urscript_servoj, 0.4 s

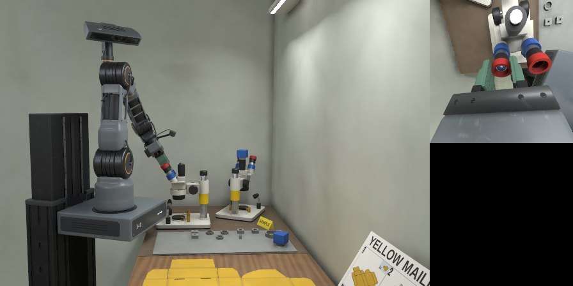R joints -98 -1 132 -42 49 105, 105 342 1069, 48 20 -86, 37 -93 -1, 33. Torso joints 547. Base. Camera 790 -1226 1306, -28 96 -9, 96 28 1
servoj([-1.7106, -0.0131, 2.3051, -0.7294, 0.8470, 1.8256])
rq_move(167)
set_torso([0.547])
set_base([0.000, 0.000, 0.0000])

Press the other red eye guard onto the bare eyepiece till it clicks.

servoj([-1.6788, 0.0207, 2.3155, -0.7560, 0.8018, 1.8362])
rq_move(255)
set_torso([0.546])
set_base([0.000, 0.000, -0.0005])
